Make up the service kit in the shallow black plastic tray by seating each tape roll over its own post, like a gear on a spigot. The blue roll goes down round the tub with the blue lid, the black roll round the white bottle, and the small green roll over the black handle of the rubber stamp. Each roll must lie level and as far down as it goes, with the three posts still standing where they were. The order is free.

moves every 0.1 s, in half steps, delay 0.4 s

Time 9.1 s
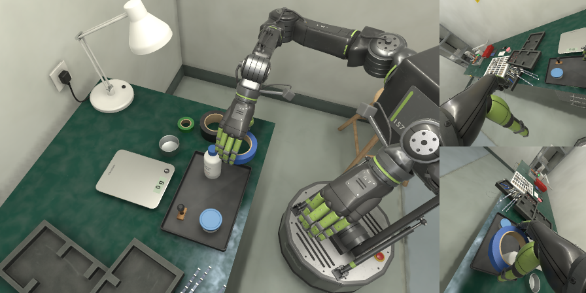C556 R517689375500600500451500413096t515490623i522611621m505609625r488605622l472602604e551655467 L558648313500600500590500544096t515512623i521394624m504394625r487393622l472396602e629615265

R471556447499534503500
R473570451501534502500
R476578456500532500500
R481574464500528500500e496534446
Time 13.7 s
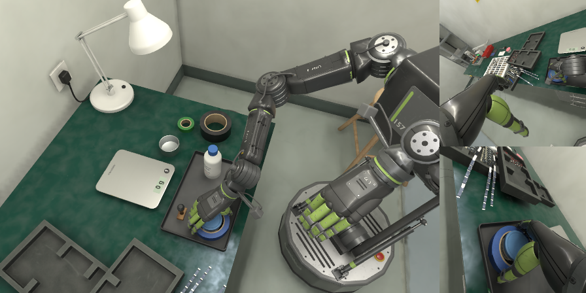C556 R501734337501600502411502455096t516485622i521613620m504611624r488606621l472604603e545676422 L559648313500600500590500544096t515512623i521394624m504394625r487393622l472396602e629615265

Rt500502500i500493505m500498501r500501499
R500496500t501503502i500492506
Rt500503501
R499496498i500497502
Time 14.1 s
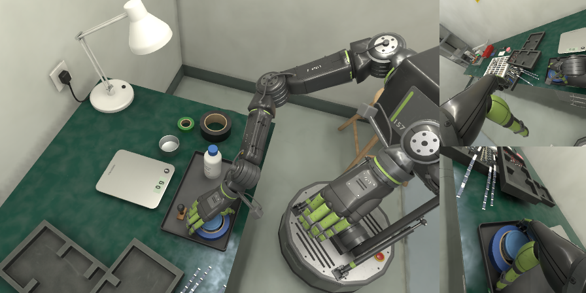C556 R501734337501600502411502455096t515477618i521620615m504614621r488613619l472610598e545676422 L558648313500600500590500544096t515512623i521394624m504394625r487393622l472396602e629615265

R499498498
hold
R500498500t500498499i500502499m500502499r500502499l500502499
hold
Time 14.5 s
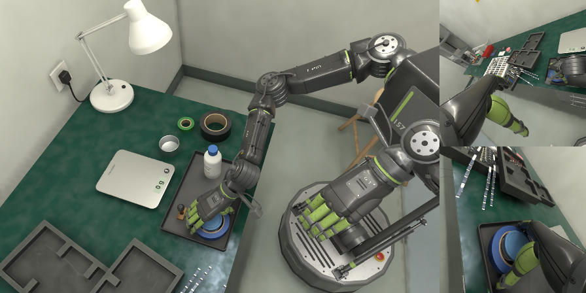C556 R501734337501600502411502455096t515481619i521613620m504613622r487613618l472610598e545676422 L559648313500600500590500544096t515512623i521394624m504394625r487393622l472396602e629615265

Rr500502499
hold
hold
R503478501
R503454501500498500500
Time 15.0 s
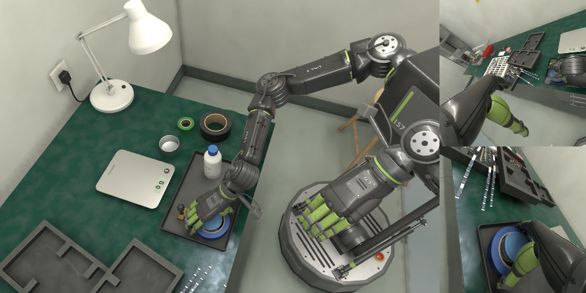C556 R500734337501600502411502455096t515480618i521614620m504615621r487615617l471612597e545676421 L559648313500600500590500544096t515512623i521394624m504394625r487393622l472396602e629615265

R500428500500496500500
R501410502500496500500
R503398501498496501500
R502394503500494500500e484450505
R497396515500494500500e485446514
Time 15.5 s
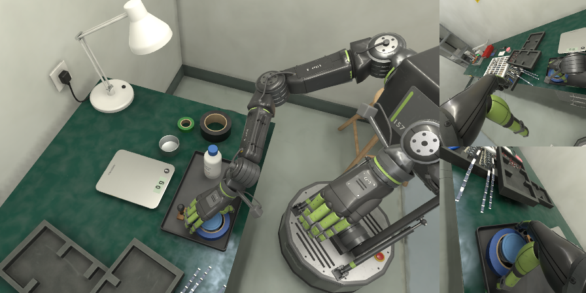C556 R500725337501600502411502454096t515480618i521614620m504615621r487615617l471612597e544672422 L559648313500600500590500544096t515512623i521394624m504394625r487393622l472396602e629615265

R492404535500494500500
R487424561500496500500
R480446581500496500500
R477466595500496500500
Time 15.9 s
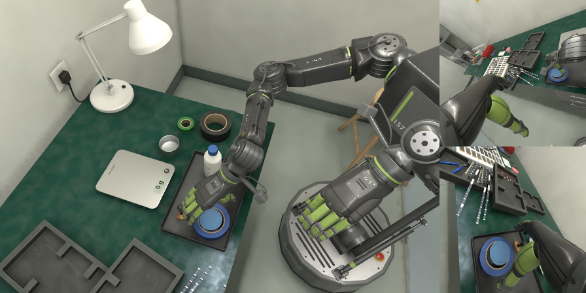C556 R500703338500600501413501451096t515480618i521614620m504615621r487615617l471612597e541662425 L559648313500600500590500544096t515512623i521394624m504394625r487393622l472396602e629615265

R475480600500494500500
R476484602
R475482600500496500500
R477484599500496500500e524486572
